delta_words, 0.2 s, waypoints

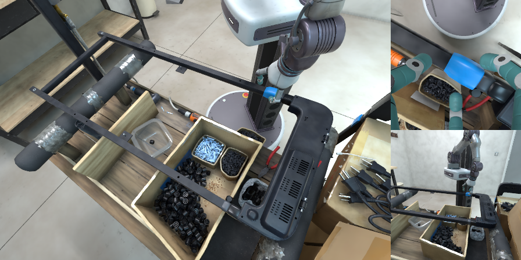R 174 448 383, -5 94 34, 83 23 -51, 54, tips 0 -34 123, 29 17 123, -29 17 123. Camera 659, -10 87 49, 99 11 0

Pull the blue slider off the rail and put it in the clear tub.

R right 1 down 12 away 2 tipaway 0 open 1t500500500i500500500m500500500
